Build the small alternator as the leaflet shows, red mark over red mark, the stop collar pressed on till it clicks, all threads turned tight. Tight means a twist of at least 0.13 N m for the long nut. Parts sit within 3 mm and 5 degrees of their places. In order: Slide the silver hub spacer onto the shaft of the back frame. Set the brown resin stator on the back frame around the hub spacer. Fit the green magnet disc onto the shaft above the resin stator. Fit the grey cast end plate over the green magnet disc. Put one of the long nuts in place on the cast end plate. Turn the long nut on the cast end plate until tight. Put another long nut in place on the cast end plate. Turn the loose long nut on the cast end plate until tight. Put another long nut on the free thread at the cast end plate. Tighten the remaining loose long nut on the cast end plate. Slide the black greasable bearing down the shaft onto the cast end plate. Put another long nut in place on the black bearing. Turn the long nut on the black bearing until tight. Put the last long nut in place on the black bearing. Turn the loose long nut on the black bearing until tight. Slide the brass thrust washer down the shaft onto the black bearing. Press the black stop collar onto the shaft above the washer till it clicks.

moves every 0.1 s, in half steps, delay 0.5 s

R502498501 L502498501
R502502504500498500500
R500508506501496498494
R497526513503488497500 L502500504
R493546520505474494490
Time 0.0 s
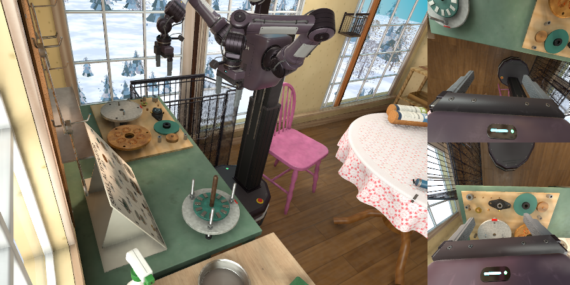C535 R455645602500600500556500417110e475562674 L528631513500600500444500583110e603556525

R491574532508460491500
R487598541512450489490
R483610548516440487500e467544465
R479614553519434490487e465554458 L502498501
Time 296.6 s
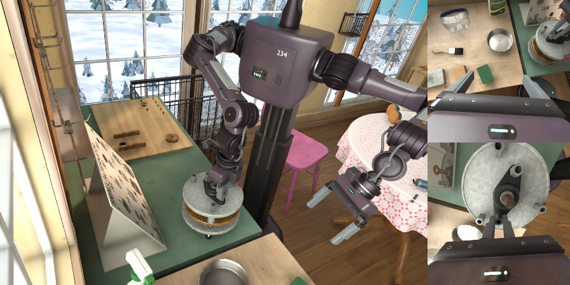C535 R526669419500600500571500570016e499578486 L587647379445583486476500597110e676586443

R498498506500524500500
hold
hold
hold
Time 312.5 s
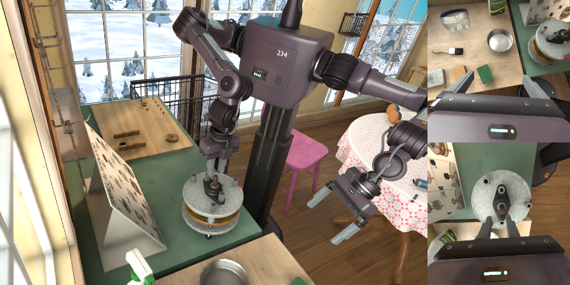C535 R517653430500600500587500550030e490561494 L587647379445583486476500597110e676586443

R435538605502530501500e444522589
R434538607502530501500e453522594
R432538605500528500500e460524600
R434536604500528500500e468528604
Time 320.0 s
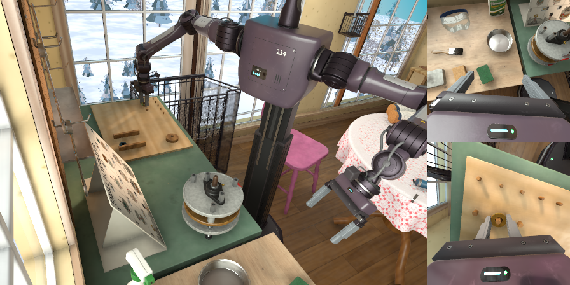C535 R427704618500600499576499435033e486588619 L586647379445583486476500597110e676585443

R521462419500478500500e514492509
R527472397500472500500e505498504
R532482384500466500500e490498497
R539486379500464500500e484498491
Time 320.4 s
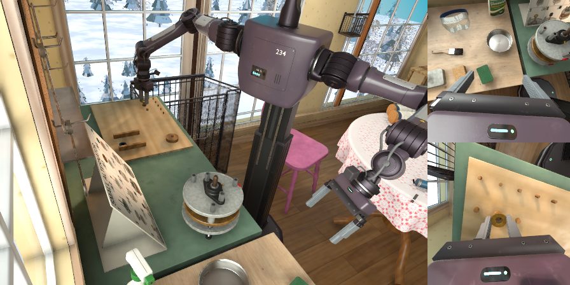C535 R427699617500600499576499435033e488587620 L586647379446583486476501597110e676585443

R544488380500464500500e473500485
R544486380498462499500e466504479
R546486380498462499500e455506470
R545488378500464500500e444504461
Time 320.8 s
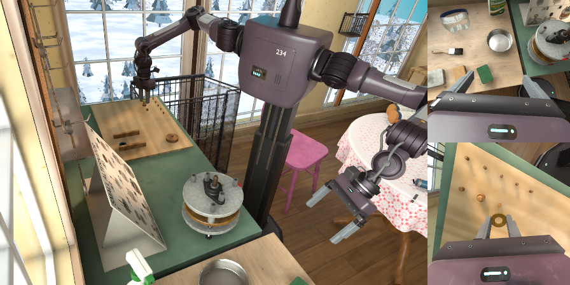C535 R431691600500600500586500449033e491584622 L586647379446583486476501597110e676585443

R546488380500464500500e436504449
R546486380498464499500e432504438
R545486381498462499500
R545486381500462500500
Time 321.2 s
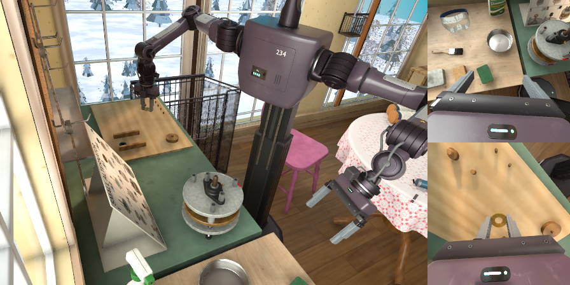C535 R440688573500600500597500475033e486584619 L586647379446583486476500597110e676585443

R549484382500464500500
R552482385498464499500
R556476387498464499500
R560470391500464500500e455490379
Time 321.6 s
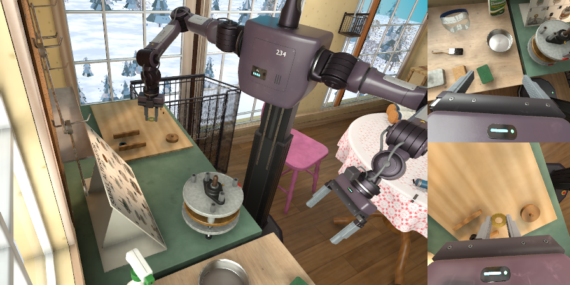C535 R450686546500600500600500503033e473585609 L586647379446583486476500597110e676585443

R565466395499464502500e468484374
R568466398499464502500e481484374
R569466396498464499500e493470369
R569464396498466499500e508452363
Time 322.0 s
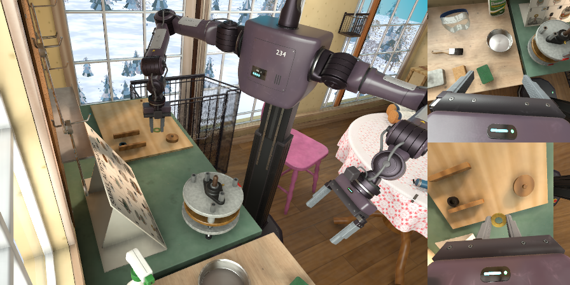C535 R460682520500600500595500531033e458585588 L586647379446583486476500597110e676585443

R568462398500466500500e524450363
R568462398500464500500e538446370
R568462398498464499500e549456379
R566464399498464499500e556472390
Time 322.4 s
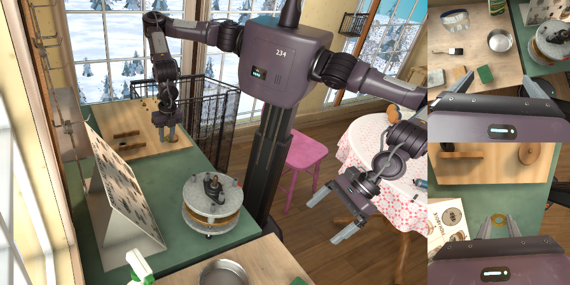C535 R474676496499600500583500556033e451582561 L587647379446583486476500597110e676585443

R569464399498464499500e563480397
R571464400497464500500e574480403
R571466406497466500500e582476412
R571470413500468500500e590470421
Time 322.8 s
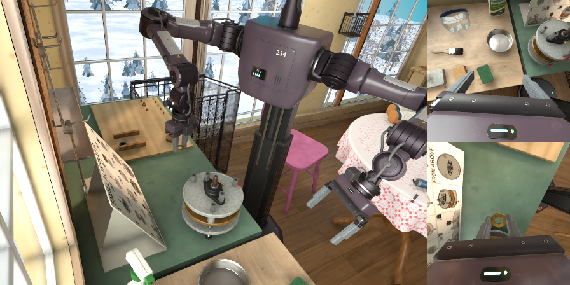C535 R489668472500600500565500576033e456571532 L587647379445583486476500597110e676586443

R560480428500472500500e582480436
R549492445497478500500
R530504468497488500500
R514510486498494499500
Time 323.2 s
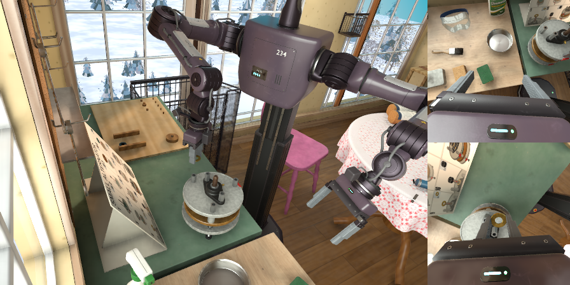C535 R505660449500600500542500591033e469565510 L587647379445583486476500597110e676586443

R504510498
R500504503
R500500503
hold
